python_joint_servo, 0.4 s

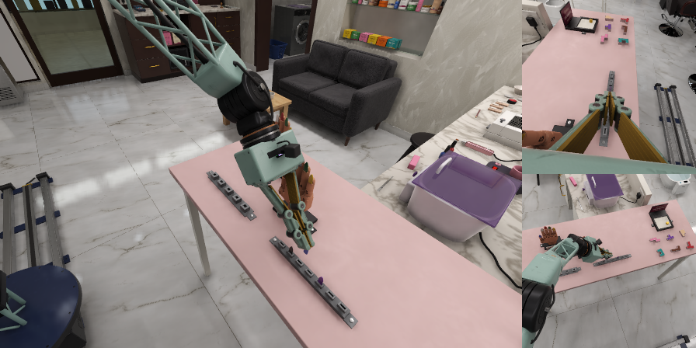R joints 31 66 72 -67 36 -67, 857 -716 931, 2 -65 -76, -100 -2 -2, 1. Torso joints 265. Camera 571 -895 1395, 49 58 -65, 79 -62 3
arm.servo_j([0.545, 1.159, 1.262, -1.165, 0.632, -1.175])
arm.gripper.move(0.001)
torso.move(0.265)

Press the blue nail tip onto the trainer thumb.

arm.servo_j([0.473, 1.065, 1.318, -1.071, 0.707, -1.218])
arm.gripper.move(0.000)
